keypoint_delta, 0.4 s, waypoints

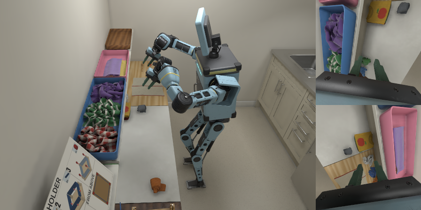R -76 865 1615, -55 83 -3, -83 -56 -3, 34. L -62 868 1304, -56 83 -2, 83 56 3, 34. Base. Camera 1348, 1 62 78, 100 -2 0

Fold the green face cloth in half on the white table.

R500500499 L500500499 B491569500
